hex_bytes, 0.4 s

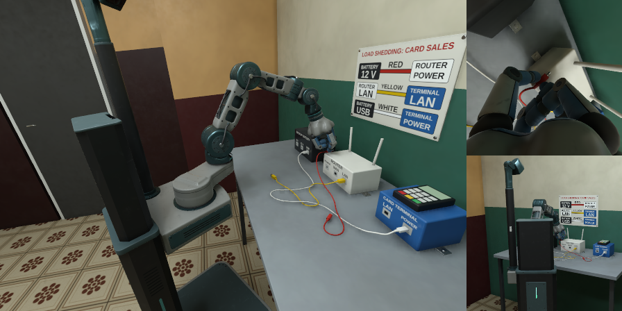R 396 383 873, 37 92 -9, 26 -20 -95, 4, tips 0 -23 158, -22 0 96, 0 1 150, 16 0 128. Base. Camera 497, -4 39 92, 99 10 0

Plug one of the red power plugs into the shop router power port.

7E9803813809AAB6F7FFF8007B8822800800800800800800800800800800800800
